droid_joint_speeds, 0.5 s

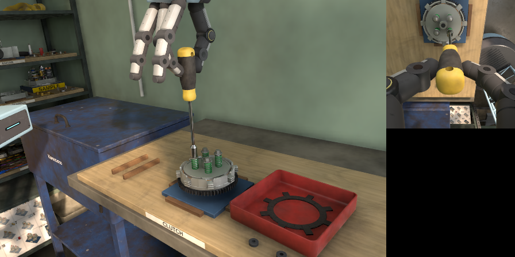R joints -14 18 -18 101 6 62 125, 674 -5 305, 0 0 -100, -66 -75 0, 25, tips 0 -26 175, 30 95 176, 0 22 177, -30 99 175. Torso joints 498. Camera 723 -590 371, -7 94 -32, 100 5 -7

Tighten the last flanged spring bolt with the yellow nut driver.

[0.01, -0.03, 0.02, -0.05, -0.03, 0.07, -0.16, 0.93, 0.000, -0.023, 0.012, 0.000, 0.000, 0.000, 0.000, 0.032, 0.022, 0.000, -0.008, 0.005, 0.000]
